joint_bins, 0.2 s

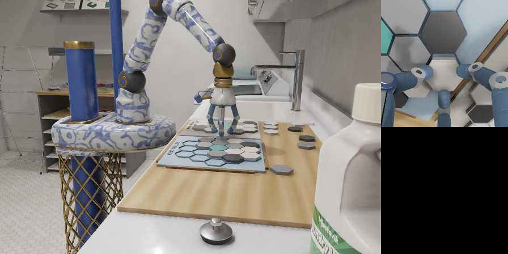R joints 24 24 -4 106 2 49 -119, 452 -206 56, 0 0 -100, 0 100 0, 36, tips 0 -26 146, 24 13 146, -23 13 146. Torso joints 586. Base. Camera 529 -1258 328, -17 96 -24, 98 18 0

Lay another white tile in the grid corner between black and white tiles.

128 130 128 130 128 124 128 39 128 128 128 128 128 128 128 128 128 128 128 128 128
